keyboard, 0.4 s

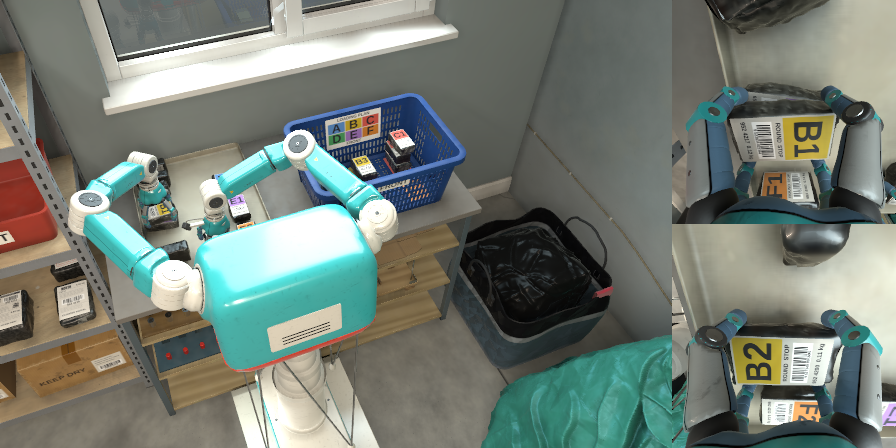R -378 1395 1165, -9 100 -3, 39 6 92, 102, tips 0 -59 125, 58 0 124, 0 57 124, -57 0 124. L -583 1379 1282, 0 100 0, 40 0 92, 101, tips 0 58 124, 57 0 123, 0 -56 124, -56 0 124. Base. Camera 1447, 0 75 67, 100 0 0

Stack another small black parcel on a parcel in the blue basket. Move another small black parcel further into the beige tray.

R> d45 r70 w36 k1 e17 l1 x15 index 0 -1 -1 ring -1 -1 0 L> d4 r21 w1 q2 x15 index 0 1 0 ring 0 1 0
